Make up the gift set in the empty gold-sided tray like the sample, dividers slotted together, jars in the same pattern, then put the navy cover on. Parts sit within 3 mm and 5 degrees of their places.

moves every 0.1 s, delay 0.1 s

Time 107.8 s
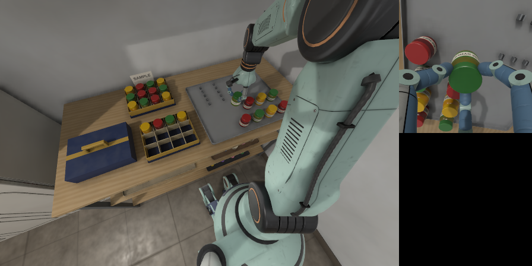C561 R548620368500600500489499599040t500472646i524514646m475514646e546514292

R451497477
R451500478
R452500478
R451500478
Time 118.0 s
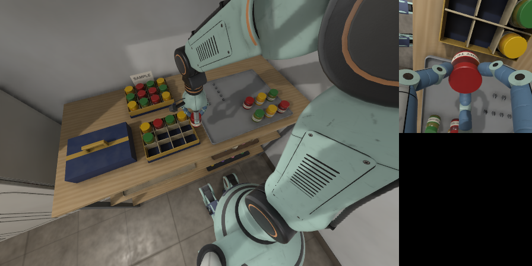C561 R496617335500600500489500599040t500473646i524514646m475514646e539508275

R448500489
R449500490
R450501490
R456503491i481488491m519491491
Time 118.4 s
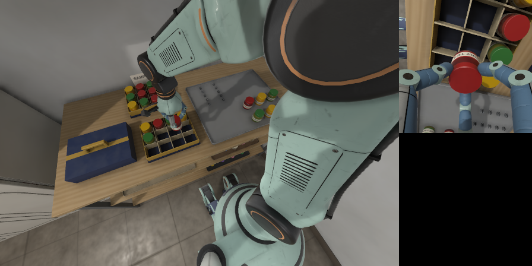C561 R474618330500600500489500599040t500473646i524514646m475514646e530512280

R466507493
R476510495
R488507498
R496503499
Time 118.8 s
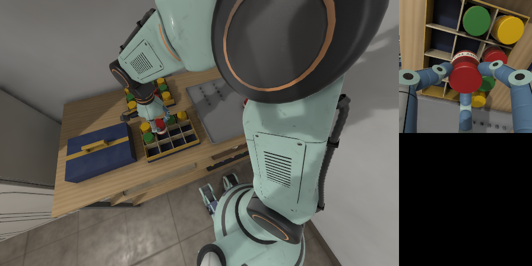C561 R458620327500600500489500599040t500472646i524513646m476515646e521516284

hold
hold
R500513501499500501500
R500527501
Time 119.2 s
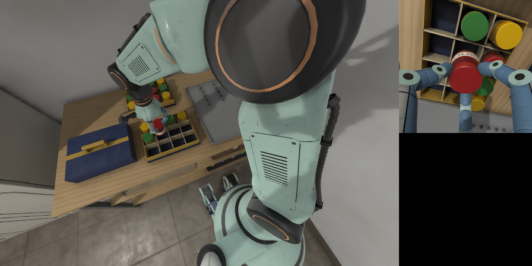C561 R457621327500600499489500599040t500472646i524513646m476515646e520516284

R500534500
R500531499
R500525499
R500516499
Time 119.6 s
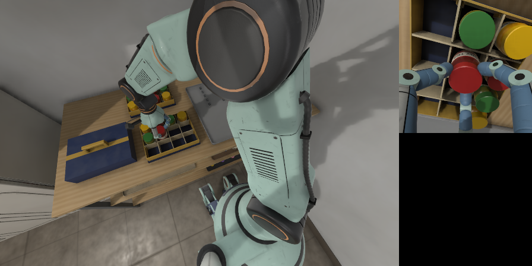C561 R457634327499600498489501599040t500472646i524513646m476515646e515520288

R500506500
hold
hold
R500500500t500511496i485492494m514492494
Rt500504499i495497499m505497499
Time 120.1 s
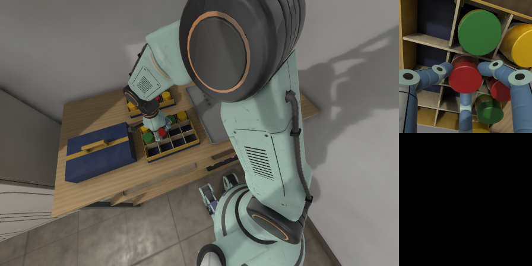C561 R457638327499600499489501599040t500472646i524513646m476515646e514522289

Rt500499500i501500500m499501500
Rt500497500i503501500m497502500
Rt500495500i504502500m496502500
Rt500492500i507504500m493504500
Rm495502500
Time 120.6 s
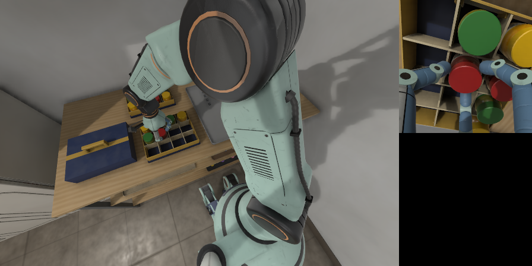C561 R457638327499600499489501599048t500468647i528515647m472517646e513522289

Rt500496500i504503500
R500498500t500499500i501501500m499500500
R501486500
R504474502
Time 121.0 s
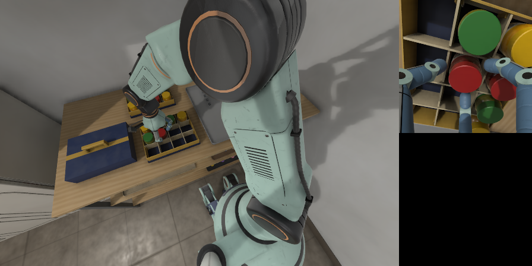C561 R457638327499600499489501599058t500463647i532518647m468518646e514521289

R517473508
R532479514
R542489519
R546497521
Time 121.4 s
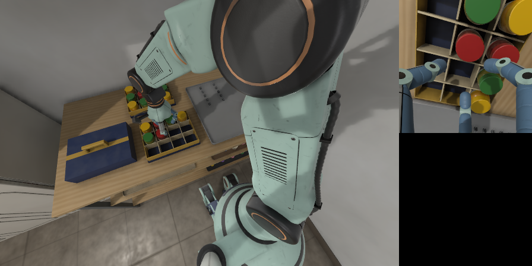C561 R467627331498600499489501599058t500463647i532518647m468518646e521517286

R547500521
R548500521
R548500521
R548500521
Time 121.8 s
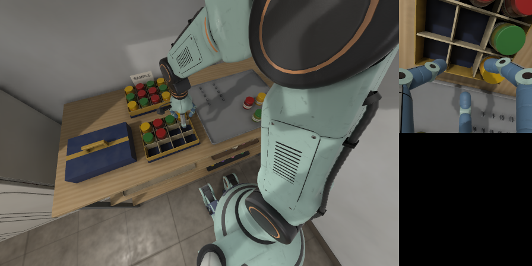C561 R488627340498600499489501599058t500463647i532518647m468518646e530513285

R547500521
R548500522
R548500522
R548500521
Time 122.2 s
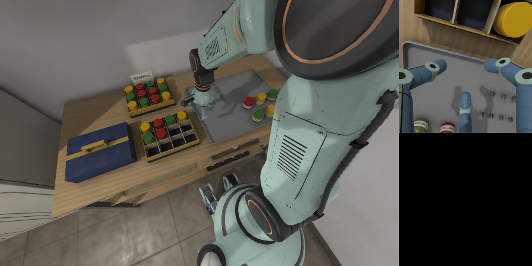C561 R508627349498600499489501599058t500463647i532518647m468518646e536512286

R548500522
R548501522
R548501522
R547500521501500499500
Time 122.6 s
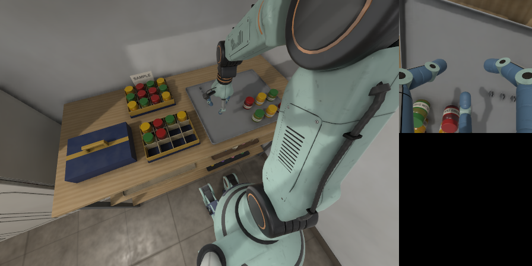C561 R530627358498600499489501599058t500463647i532518647m468518646e541513289

R547500521
R549500521
R549501522
R547501521
